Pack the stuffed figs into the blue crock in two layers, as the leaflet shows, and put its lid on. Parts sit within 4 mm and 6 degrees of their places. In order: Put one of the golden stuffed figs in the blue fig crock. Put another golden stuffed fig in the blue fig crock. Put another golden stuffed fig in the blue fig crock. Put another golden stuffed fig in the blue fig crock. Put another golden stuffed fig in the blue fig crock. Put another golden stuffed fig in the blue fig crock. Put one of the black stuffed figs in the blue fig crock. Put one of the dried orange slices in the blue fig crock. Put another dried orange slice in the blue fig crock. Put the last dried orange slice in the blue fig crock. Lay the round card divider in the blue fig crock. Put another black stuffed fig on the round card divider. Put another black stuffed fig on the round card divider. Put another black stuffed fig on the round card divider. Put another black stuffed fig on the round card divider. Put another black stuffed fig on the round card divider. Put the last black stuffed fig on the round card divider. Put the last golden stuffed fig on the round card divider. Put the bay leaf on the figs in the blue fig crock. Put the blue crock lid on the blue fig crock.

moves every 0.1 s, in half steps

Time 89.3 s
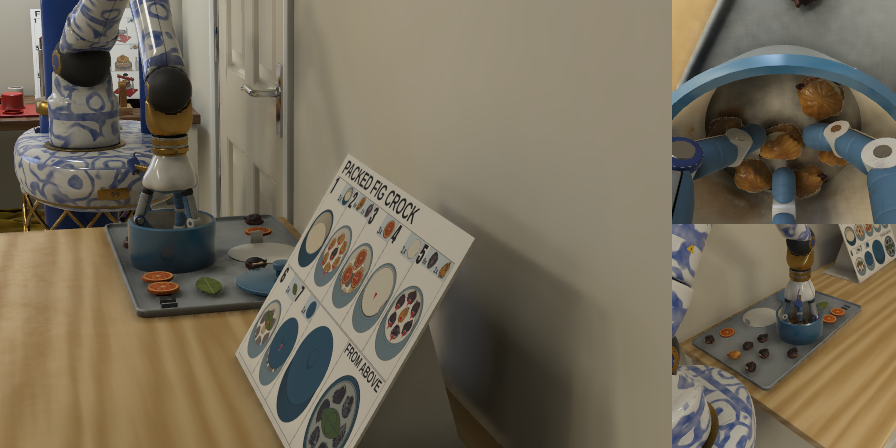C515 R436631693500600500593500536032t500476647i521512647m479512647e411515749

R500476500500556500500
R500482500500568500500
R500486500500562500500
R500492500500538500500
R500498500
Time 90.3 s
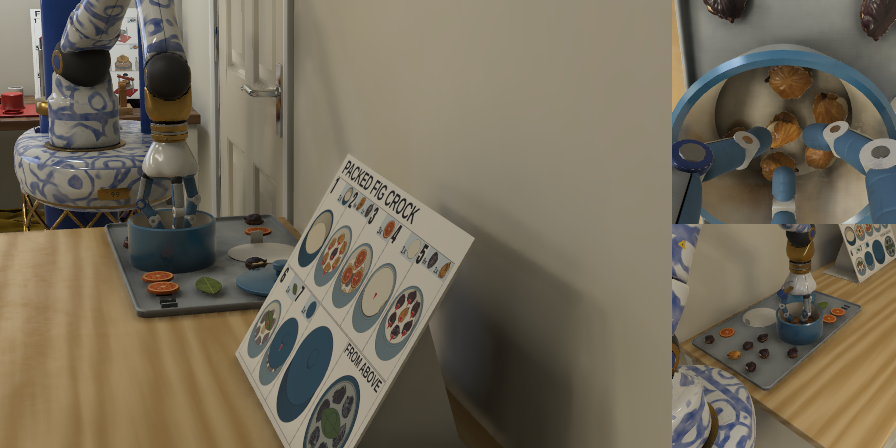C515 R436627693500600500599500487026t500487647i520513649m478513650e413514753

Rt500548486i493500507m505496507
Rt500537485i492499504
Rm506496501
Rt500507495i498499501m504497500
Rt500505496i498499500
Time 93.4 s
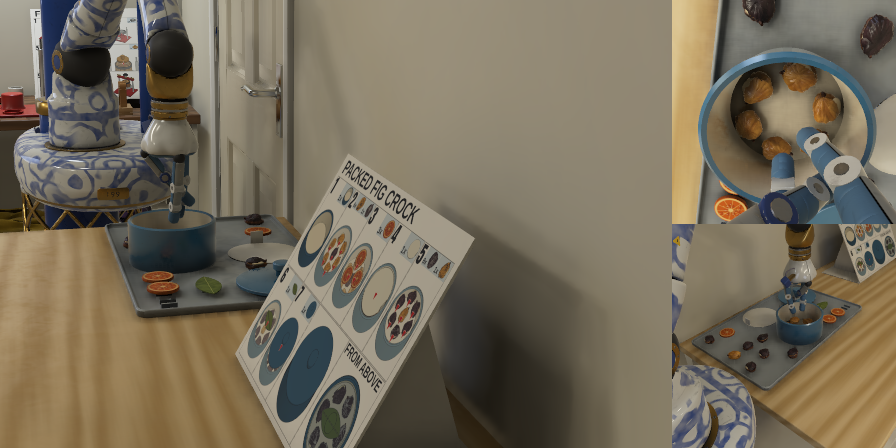C515 R435617694498600500600502503030t500534630i513513655m485508656e411509756

hold
hold
hold
Rt500499501
Rt500485511i509504501m491505501
Rt500454524i528514501m473516501
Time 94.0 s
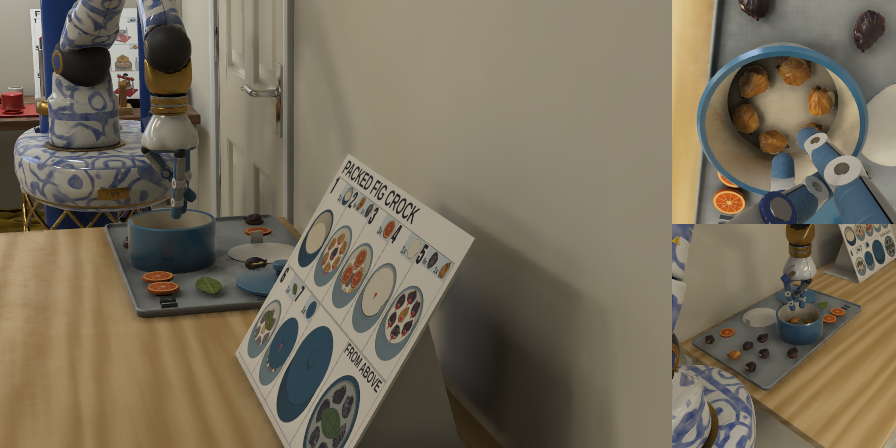C515 R436616693500600500600500503030t500530633i514513655m483509656e410509757

Rt500424524i546523496m456526496
Rt500406506i548524490m454528490
Rt500433495i534517490m467520489
hold
Rt500485494
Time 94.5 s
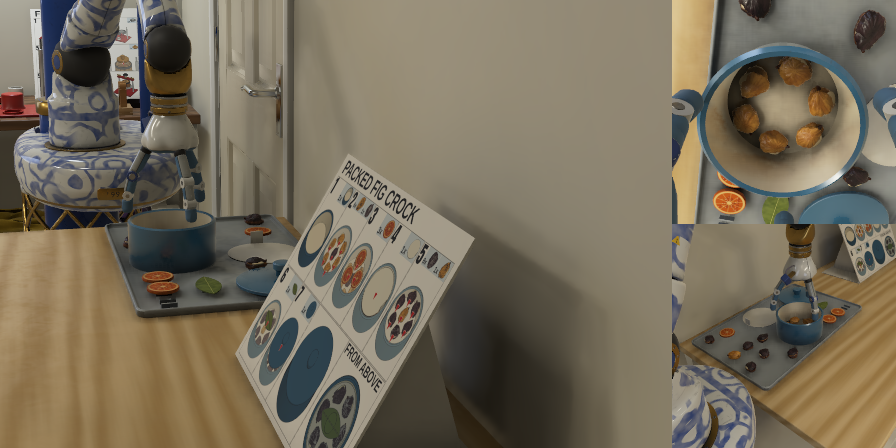C515 R436616693500600500600500503139t500426650i568540648m432540648e410509757

hold
R500500500500502500500t500500498i499499499m502499500
R501500508500512500500t500508500i493496500m508495501
R503500520500524500500t500513500i490494500m511494500
R503500530500536500500t500511500i490494500m510494500
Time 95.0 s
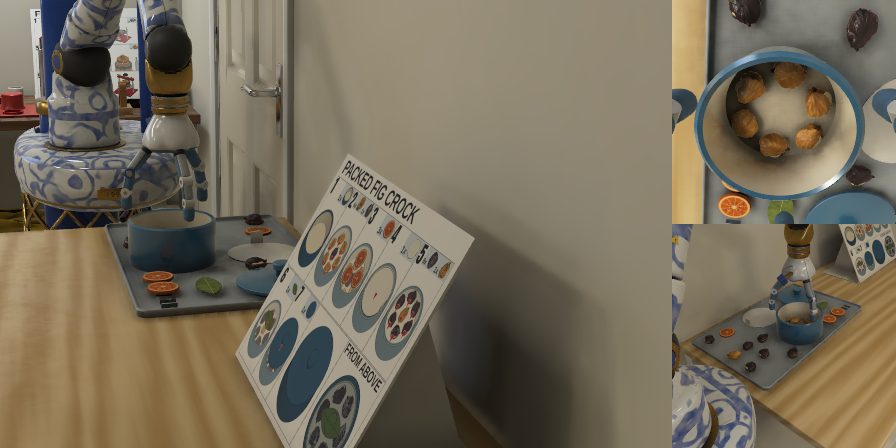C515 R436616695500600500600500494130t500428647i563537647m437536647e411508758

R504500538500546500500t500507499i491494499m509495499
R505500541502552501500t500504500i491494500m509494500
R506500542502554501500t500504500i490494500m510494500
R506502542500556500500t500505500i489494500m510494500
R505502544500556500500t500507500i490494500m510494500
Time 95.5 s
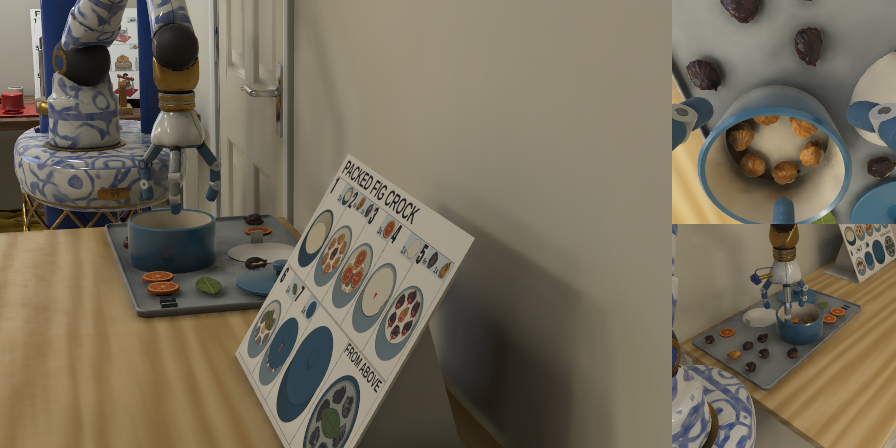C515 R437617706500600500586500449100t500438647i548528647m452528647e413504766

R505500544500554500500t500508500i490494500m510494500
R505500541502554501500t500509500i490494500m510494500
R505500541502554501500t500509500i490494500m511494500
R505502544500554500500t500509500i489494500m511494500e513492537
R505502544500554500500t500509500i489494500m511494500
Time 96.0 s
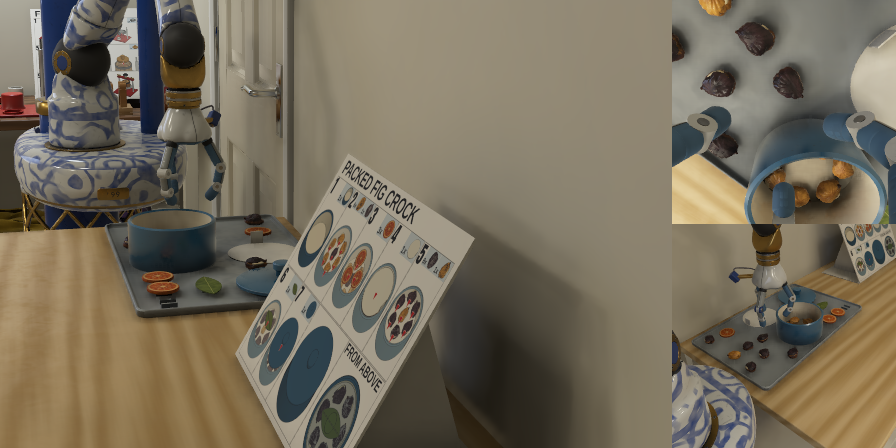C515 R439617717500600500550500414068t500451647i533519647m467519647e415501775

R506500542500554500500t500512500i490494500m510495500
R505500541502554501500t500512500i495497500m505497500
R505502544502554501500t500512500i497498500m504498500
R505502544500556500500t500506500
R506502542500556500500t500500499i497498499m503498499
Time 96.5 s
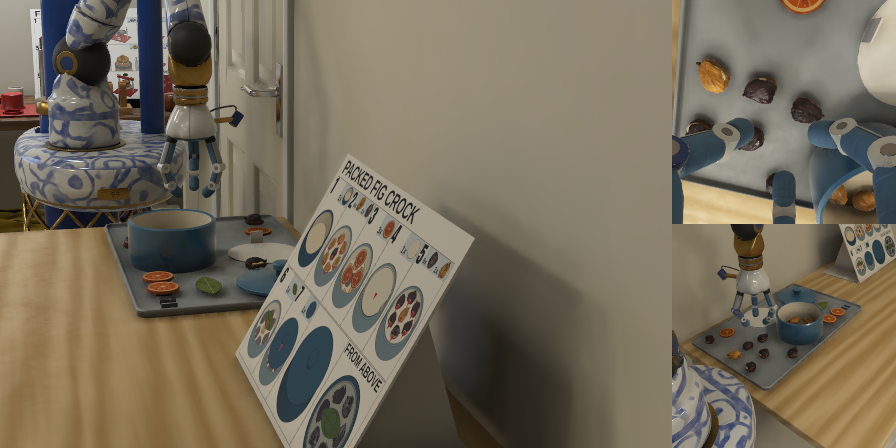C515 R440617729501600500502500400042t500468647i524514647m476514647e416499783

R504510538500550500500t500502500i499500500m501500500
R503518532500540500500i498499499m501499499
R502524521502524501500t500503500m501499500
R500526510502512501500
R500518500t500501500i501501501m499500501
